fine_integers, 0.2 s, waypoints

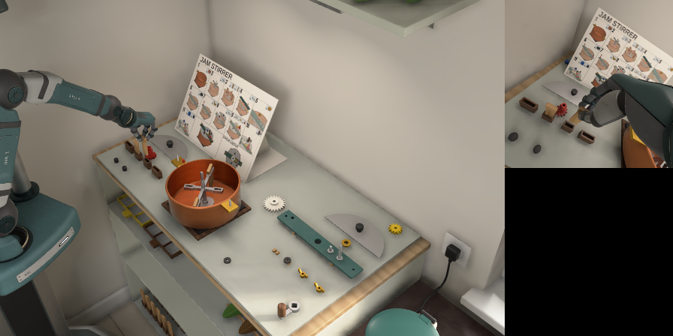R 88 559 145, -21 9 -97, 39 92 0, 4, tips 15 36 124, 25 54 126, 6 56 125. Base. Camera 1208 -564 1270, -41 65 -64, 86 50 -4
8827,55860,14548,-5750,-28532,-740,441,1480,3568,12442,2536,5411,12599,551,5606,12548,0,0,0

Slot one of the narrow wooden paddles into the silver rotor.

13184,55683,17026,-6643,-28437,-798,0,1696,5690,11632,2178,4256,12144,514,4612,12093,0,0,4
